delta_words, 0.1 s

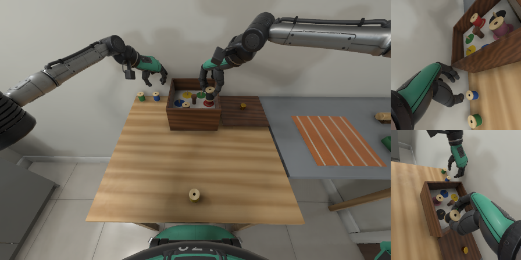R 53 311 421, 0 100 -1, -67 1 75, 24, tips 15 28 123, 24 68 125, 6 67 125, -10 42 56, -22 42 51. L -175 379 570, -9 95 29, -90 4 -43, 39, tips 15 -20 124, 24 -74 126, 6 -74 126, -10 -40 66, -22 -39 60. Base. Head 0 45. Camera 500, 0 78 62, 100 0 0

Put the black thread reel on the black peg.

R left 21 down 2 away 12 ccw 9 close 14t501513496i499493499m500493498r500499501l501499500 L left 16 down 15 away 15 tipaway 7 cw 3 tipleft 5t500500500i500500500r500500500l500500500 B500500500
